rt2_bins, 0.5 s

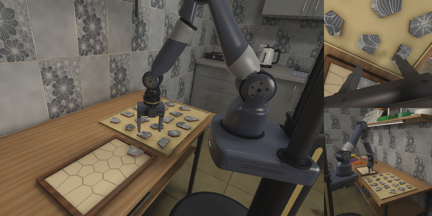R 425 -4 70, 1 0 -100, -93 -37 -1, 79. Base. Camera 277 659 479, 14 -90 -41, -98 -19 8

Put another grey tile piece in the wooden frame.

0 106 47 128 129 128 184 73 128 128 128
